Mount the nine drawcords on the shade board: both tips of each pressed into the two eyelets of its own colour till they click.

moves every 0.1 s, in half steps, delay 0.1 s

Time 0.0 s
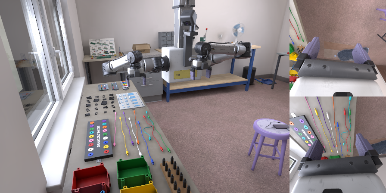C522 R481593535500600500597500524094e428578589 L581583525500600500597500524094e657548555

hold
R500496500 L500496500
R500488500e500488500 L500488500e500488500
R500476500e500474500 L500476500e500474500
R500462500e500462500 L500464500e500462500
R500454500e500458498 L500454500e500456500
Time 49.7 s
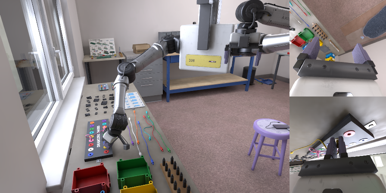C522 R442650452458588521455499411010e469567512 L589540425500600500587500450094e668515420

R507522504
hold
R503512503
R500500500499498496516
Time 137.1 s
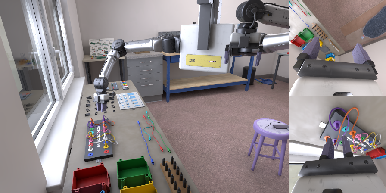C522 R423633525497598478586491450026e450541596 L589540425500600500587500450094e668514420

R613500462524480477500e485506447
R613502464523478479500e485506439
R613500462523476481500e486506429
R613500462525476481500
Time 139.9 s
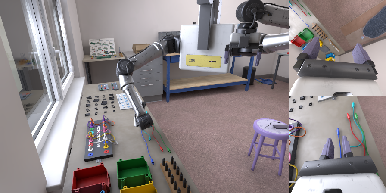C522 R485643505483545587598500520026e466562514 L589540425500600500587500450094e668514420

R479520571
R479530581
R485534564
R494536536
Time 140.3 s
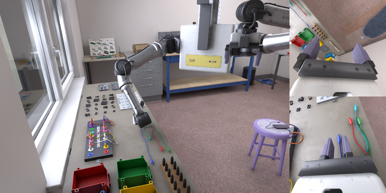C522 R482646516483545587598500520026e462563521 L589540425500600500587500450094e668514420

R499534514500500500474
R500522502
R500510500
hold
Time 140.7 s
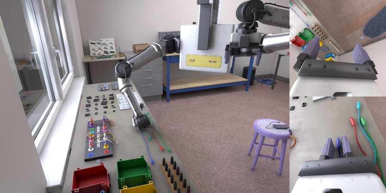C522 R481653521483545588598500519026e462568523 L589540425500600500587500450094e668514420

R498502500
hold
hold
R498472500e489476502
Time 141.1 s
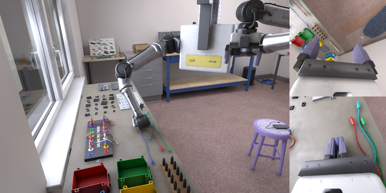C522 R481653521483545588598500519010e462568523 L589540425500600500587500450094e668514420

R498442500498502501500e477454509
R496426501485506503500e463436528
R497432503472512506500
R499438506466516506500
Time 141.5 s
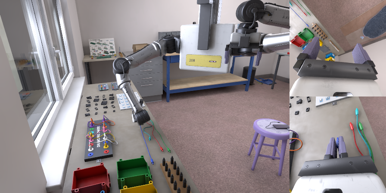C522 R481644521483549586598502518010e458560525 L589539425500600500587500450094e668514420

R501446506463516508500
R501454504463516508500
R499462504463516508500e473476582
R499470506465516508500e477482583
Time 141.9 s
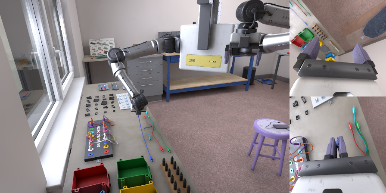C522 R481632522489568572599510506010e450548539 L589540425500600500587500450094e668514420

R498478508465514508500e482484576
R498484501463514508500
R491492494463516508500
R479496475463516508500
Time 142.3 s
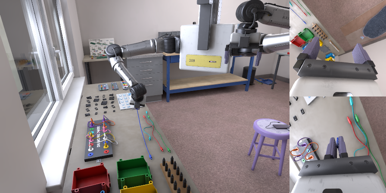C522 R481627523491584553598516492010e446544555 L589540425500600500587500450094e668514420

R463498455463514508500
R447498428463514508500
R434498411463516508500e500492502
R428500401463516508500e500494490
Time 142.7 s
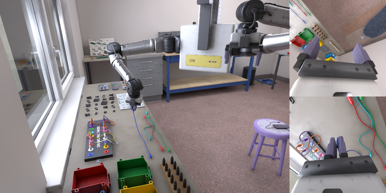C522 R474627514491595531596517477010e445542563 L589540425500600500587500450094e668514420

R426500401463514510500e501498486
R426502401463514510500e501500480
R428500401461514509500
R427500399461514509500
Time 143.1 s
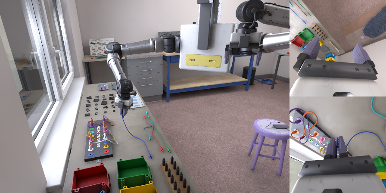C522 R459626494487599507591515462010e445542560 L589540425500600500587500450094e668514420

R428502401463516508500
R435516407463516508500
R445528420463516510500e508522467
R462546444463514510500e508532483
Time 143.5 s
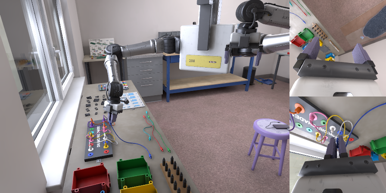C522 R444627474480597483586509449010e446545554 L589540425500600500587500450094e668514420

R477558468465514508500e508540492
R491564488476508505500
R499560498
R500548500
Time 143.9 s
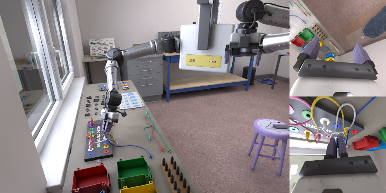C522 R438637466473589464580501441010e448552551 L589540425500600500587500450094e668514420

R502536500
R502520500
hold
hold
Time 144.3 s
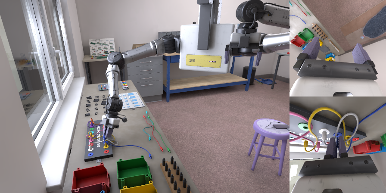C522 R438645466473589464581500441010e449556549 L589540425500600500587500450094e668514420

hold
R500506500
R500514502
R501518502
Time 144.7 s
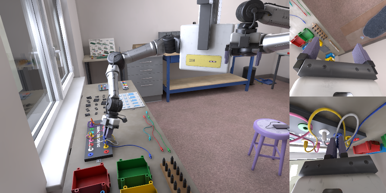C522 R438646466473589464581500441010e449557549 L589540425500600500587500450094e668514420

R503516505
R501510504
hold
hold
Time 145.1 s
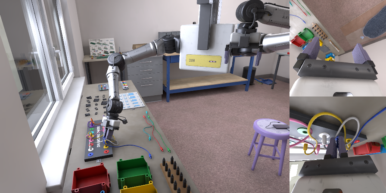C522 R438648466473589463581500441010e450558549 L589539425500600500587500450094e668514420

R503514507
R502520509
R504528511
R504528511
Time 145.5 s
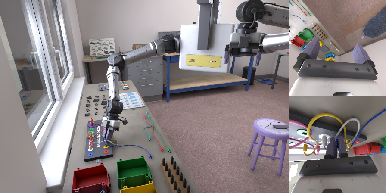C522 R439648466472588462581500441010e450559549 L589540425500600500587500450094e668514420

R504528511
hold
hold
hold
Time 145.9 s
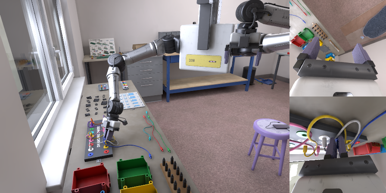C522 R438649466472588461581500441010e450560550 L589540425500600500587500450094e668514420

R503512507
R500502502505502497510
R500500500504502499506
hold
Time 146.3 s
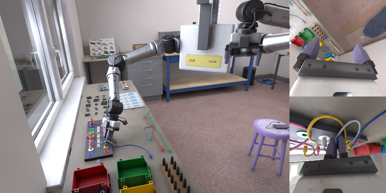C522 R438649466473589462580500440010e450559549 L589540425500600500587500450094e668514420

hold
R498498500
R499486498
R497476497
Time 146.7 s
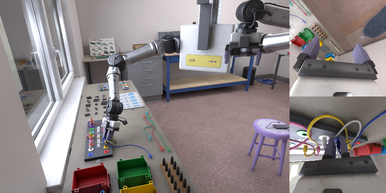C522 R438649466472589463580500440016e450559549 L589539425500600500587500450094e668514420

R497478497
hold
hold
hold
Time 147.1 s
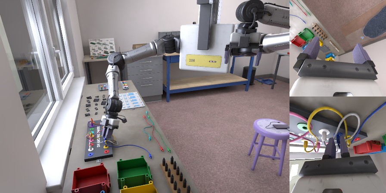C522 R438646466472589464580501440016e449557549 L589540425500600500587500450094e668514420

hold
R498500500
hold
hold
R500500500500500500484
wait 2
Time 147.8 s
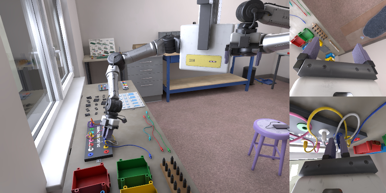C522 R438646466472589464580500440016e449557549 L589540425500600500587500450094e668514420

hold
hold
hold
hold
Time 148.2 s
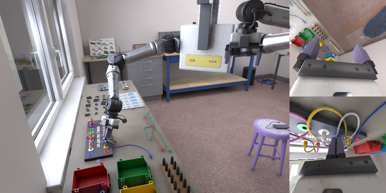C522 R438646465472589464580500440003e449557549 L589540425500600500587500450094e668514420

R500504500
R500506500
R501512504e501500496
R504520507
R506526512
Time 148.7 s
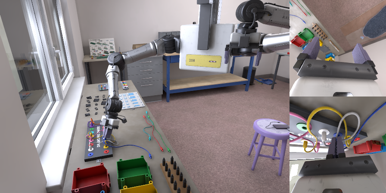C522 R438646465472589463580500440003e449557549 L589540425500600500587500450094e668514420

R507532512
R507532512
hold
hold
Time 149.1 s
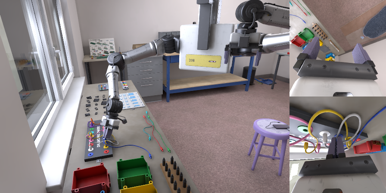C522 R438647466471588462580500440003e450558550 L589540425500600500587500450094e668514420

hold
R503514503
R503504497505500497524
R501502496
hold
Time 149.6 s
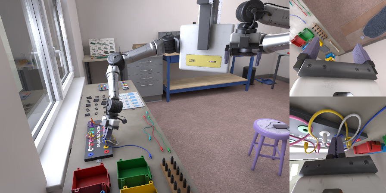C522 R438647466472588463580500440003e449558549 L589540425500600500587500450094e668514420

hold
hold
hold
R501496502
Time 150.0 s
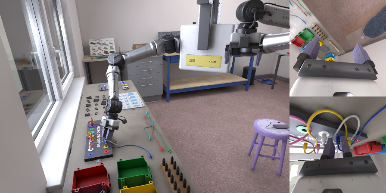C522 R438647466473589463580500440027e450558549 L589540425500600500587500450094e668514420

R508474510
R516448520
R520428529
R521424532500500498500e485456546
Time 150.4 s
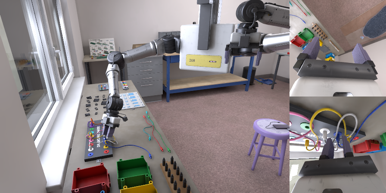C522 R440642468473589463580500440027e448555552 L589539425500600500587500450094e668514420

R520450519497502485500
R516480504495506470500
R518498494494510462500
R525500489494510462500
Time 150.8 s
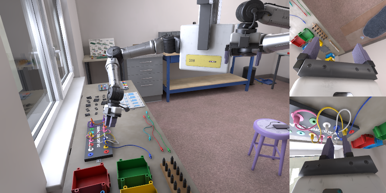C522 R443631472481591462579491439027e446549560 L589540425500600500587500450094e668514420

R536502486496510462500
R545502484497512460500
R552500479499514461500
R556500478500514463500
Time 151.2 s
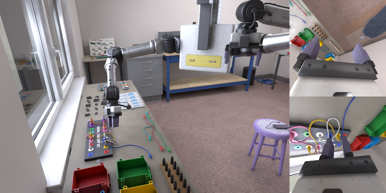C522 R450631469503592460568469434027e446550559 L589540425500600500587500450094e668514420

R557500476500514463500
R556502480502514464500e504512481
R556500480502516464500
R558500479504516464500
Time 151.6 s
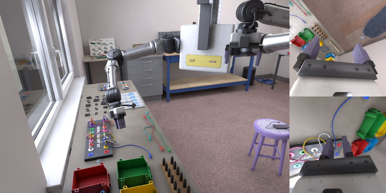C522 R462631465523588459551454427027e447553556 L589540425500600500587500450094e668514420

R558502479504518464500
R559500477504518466500
R556500478506520466500
R556500478508520467500
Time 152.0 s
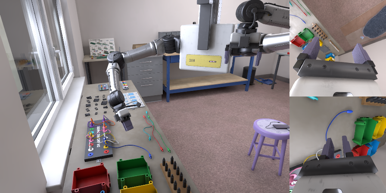C522 R473631460539582458528446421027e449557552 L589540425500600500587500450094e668514420

R556500480508522467500e508518481
R556500480507522469500e508516483
R552500481507524469500e507516485
R545500482507524469500
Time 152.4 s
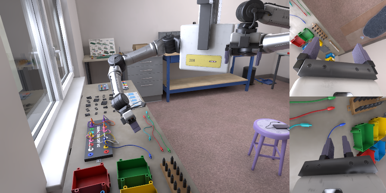C522 R485631456550574455503446416027e450561549 L589540425500600500587500450094e668514420

R536500486509526471500
R527500490509526471500
R518500494508528473500
R509500496508528473500
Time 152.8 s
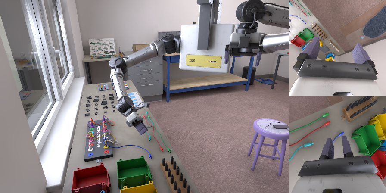C522 R493631452557565449477454415027e452564547 L589540425500600500587500450094e668514420

R504500499508528475500
R500500500508530475500
R500500500507532477500
R500500500507532477500
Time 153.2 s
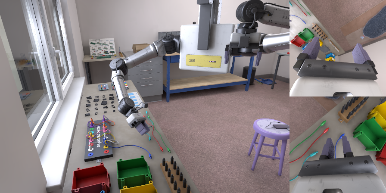C522 R494631452557558441452465420027e452567550 L589540425500600500587500450094e668514420

R500500500507532479500
R500500500505534479500
R500500500504534481500
R500500502504534482500
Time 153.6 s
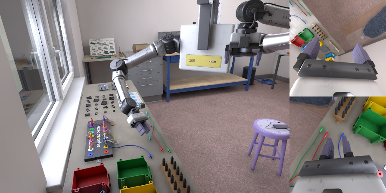C522 R494631452550552431430478432027e452568553 L589540425500600500587500450094e668514420

R500502500504536484500
R500506500502536484500
R502518500502536484500
R502532500502536484500
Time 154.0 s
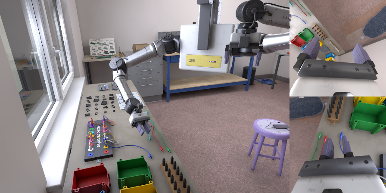C522 R494632452538549421413489452027e452566553 L589540425500600500587500450094e668514420

R502548500499538485500
R500556500498536489500e527562508
R500542502499524494500
R500516500
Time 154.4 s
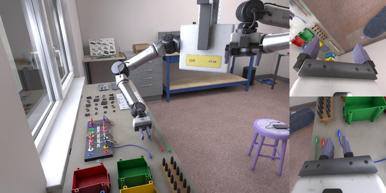C522 R494641452521546413403499476027e455575554 L589540425500600500587500450094e668514420

hold
hold
R511510461
R521522425
